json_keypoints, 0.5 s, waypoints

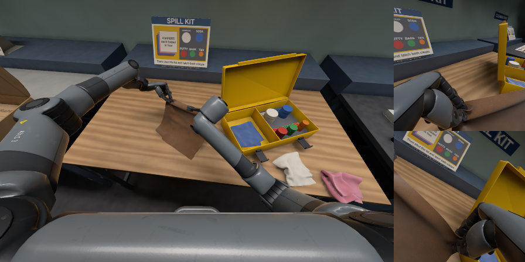R 546 -66 167, 9 6 -99, 94 -33 7, 0, tips 16 39 124, 24 49 124, 6 48 125, -14 43 56. L 680 149 166, -35 -55 -75, -84 54 0, 0, tips 16 -37 124, 24 -49 124, 6 -48 125, -14 -42 56. Base. Head 0 55. Camera 122 0 660, 57 0 -82, 0 -100 0
{"right": {"points": [535.5, -72.8, 286.0, 536.9, -62.3, 166.1, 555.7, -68.9, 167.4], "thumb": [15.6, 38.6, 124.0], "index": [23.7, 49.2, 124.5], "middle": [5.6, 48.4, 124.5], "ring": [-13.5, 42.6, 56.1]}, "left": {"points": [721.6, 215.1, 256.7, 671.2, 153.9, 166.1, 688.1, 143.1, 166.1], "thumb": [15.9, -37.0, 123.9], "index": [23.6, -48.5, 124.2], "middle": [5.6, -47.8, 125.3], "ring": [-13.5, -42.4, 56.4]}, "base": [0.0, 0.0, 0.000], "head": [0.001, 0.961]}

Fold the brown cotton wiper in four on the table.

{"right": {"points": [514.2, -66.0, 347.0, 528.6, -58.1, 227.7, 547.4, -63.8, 231.2], "thumb": [18.5, 58.4, 116.6], "index": [22.9, 39.6, 120.1], "middle": [5.6, 39.7, 119.6], "ring": [-13.4, 42.4, 56.4]}, "left": {"points": [714.0, 223.0, 318.1, 662.7, 159.6, 229.5, 679.5, 148.8, 229.8], "thumb": [19.1, -57.2, 116.4], "index": [22.7, -39.1, 120.8], "middle": [5.6, -39.7, 120.7], "ring": [-13.3, -41.7, 56.8]}}
